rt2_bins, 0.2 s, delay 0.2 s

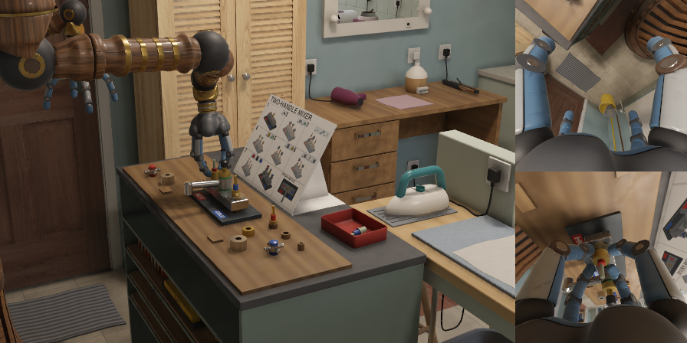R 659 135 108, 0 -21 -98, 52 -84 18, 42, tips 0 -31 179, 31 0 179, 0 31 179, -30 0 179. L 342 487 283, 0 0 -100, 0 -100 0, 195, tips 0 110 179, 110 0 179, 0 -110 179, -110 0 179. Base. Camera -133 -1830 884, 40 85 -35, 90 -43 -1

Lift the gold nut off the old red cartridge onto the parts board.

0 128 128 128 127 127 124 218 128 130 128 125 128 128 128 126 128 131 128 128 128 128 128 128 128 128 0 128 128 128 128 128 128 128 128 128 128 128 128 128 128 128
